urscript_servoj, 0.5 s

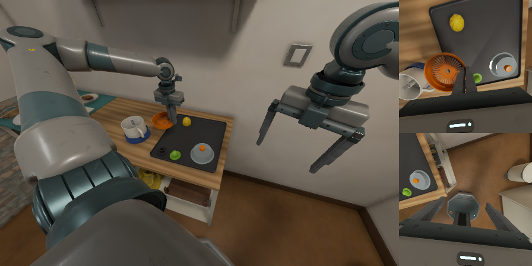R joints 106 13 -78 112 -69 98 -78, 440 30 292, 0 0 -100, 0 -100 0, 128. L joints -12 108 3 118 102 -74 49, 435 518 145, 1 -1 -100, 34 -94 1, 4. Torso joints 632. Base. Camera 116 57 582, 54 48 -69, 66 -75 0
servoj([1.8568, 0.2230, -1.3650, 1.9485, -1.2092, 1.7081, -1.3620]) # right
rq_move(0) # right
servoj([-0.2069, 1.8825, 0.0604, 2.0567, 1.7801, -1.2832, 0.8479]) # left
rq_move(247) # left
set_torso([0.632])
set_base([0.000, 0.000, 0.0000])

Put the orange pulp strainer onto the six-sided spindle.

servoj([0.3008, 2.0102, -0.5462, 1.9812, 1.8895, -1.2243, 0.5189]) # left
rq_move(255) # left
set_base([0.000, 0.000, 0.0001])
